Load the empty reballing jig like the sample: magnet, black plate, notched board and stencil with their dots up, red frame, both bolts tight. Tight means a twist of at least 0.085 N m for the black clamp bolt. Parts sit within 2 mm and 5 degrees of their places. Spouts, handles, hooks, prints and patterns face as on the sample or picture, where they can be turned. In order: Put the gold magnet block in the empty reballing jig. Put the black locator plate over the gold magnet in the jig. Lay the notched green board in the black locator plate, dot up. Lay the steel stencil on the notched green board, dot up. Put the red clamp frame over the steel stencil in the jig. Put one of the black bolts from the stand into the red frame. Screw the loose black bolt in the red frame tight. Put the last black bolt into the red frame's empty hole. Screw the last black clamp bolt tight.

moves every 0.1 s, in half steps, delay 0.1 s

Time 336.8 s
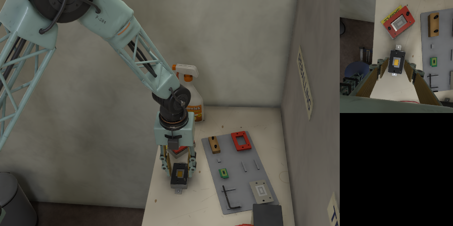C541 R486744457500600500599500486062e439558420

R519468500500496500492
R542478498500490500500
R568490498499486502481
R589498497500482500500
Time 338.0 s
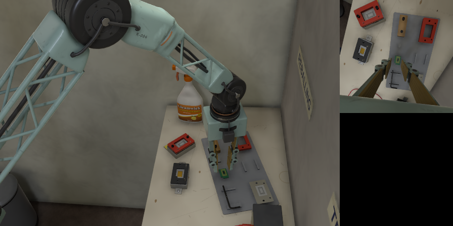C541 R525742456499600500599501513039e457571415

R499512502
hold
hold
hold
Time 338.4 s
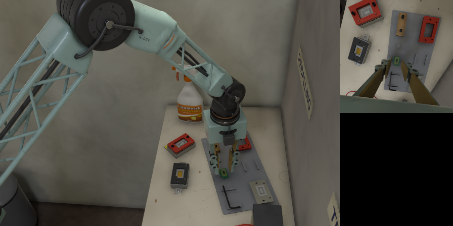C541 R525744456500600500599500513039e457572416

R500504500
R500508500
R498514499
R498518499
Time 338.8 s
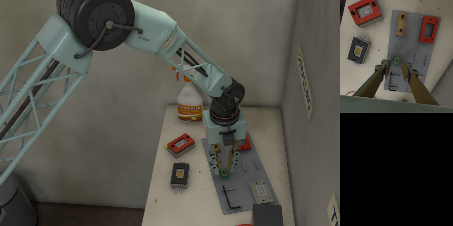C541 R525746456500600500599500513039e457572416

R500518500
R500516500
R500510500
R500506500
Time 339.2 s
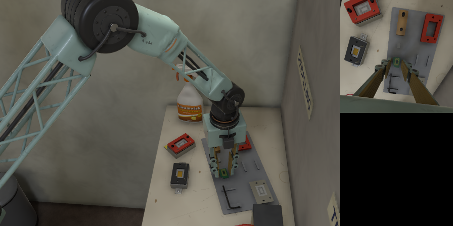C541 R524749456500600500599500513038e459574417

hold
R500500500500500500485
hold
hold
